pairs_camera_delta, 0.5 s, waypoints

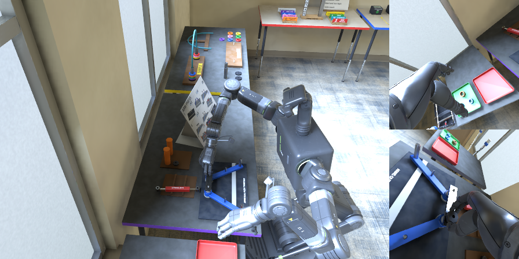R 81 219 1659, 0 77 63, -33 60 -73, 27, tips 14 25 124, 23 67 125, 6 67 125, -11 43 56, -22 42 51. L 149 348 1062, 0 77 63, 99 7 -8, 96, tips 15 12 123, 21 -106 124, 4 -106 125, -13 -107 122, -28 -104 102. Base. Camera 1313, 0 -77 -63

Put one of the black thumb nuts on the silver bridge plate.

R: position x=-1 y=-1 z=+0 rotation rx=-0.2 ry=-4.7 rz=-3.5 grip=+5 thumb thumb_x=+0 thumb_y=-3 thumb_z=+0 index index_x=+0 index_y=+3 index_z=+0 middle middle_x=+0 middle_y=+3 middle_z=+0 ring ring_x=+0 ring_y=+0 ring_z=+0 little little_x=+1 little_y=-1 little_z=+0 | L: position x=+0 y=+0 z=+0 | base forward=+0 left=+0 turn_left=+0.0
